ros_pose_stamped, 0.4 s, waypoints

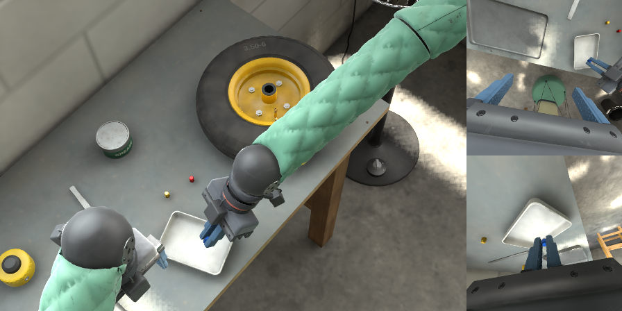R 674 39 61, 18 52 -83, -95 32 -1, 9. L 635 222 269, 0 0 -100, 0 -100 0, 110. Camera 300 281 1190, 36 -32 -88, -74 -67 -6
right_pose: {position: {x: 0.6738, y: 0.0394, z: 0.0614}, orientation: {x: -0.559, y: 0.778, z: 0.166, w: 0.236}}
right_gripper: {position: 0.0091}
left_pose: {position: {x: 0.6354, y: 0.2218, z: 0.2694}, orientation: {x: -1.000, y: 0.000, z: 0.001, w: 0.000}}
left_gripper: {position: 0.1100}

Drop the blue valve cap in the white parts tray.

right_pose: {position: {x: 0.6738, y: 0.0402, z: 0.0591}, orientation: {x: -0.550, y: 0.782, z: 0.171, w: 0.237}}
right_gripper: {position: 0.0001}
left_pose: {position: {x: 0.6348, y: 0.2223, z: 0.2698}, orientation: {x: -1.000, y: 0.000, z: 0.000, w: 0.001}}
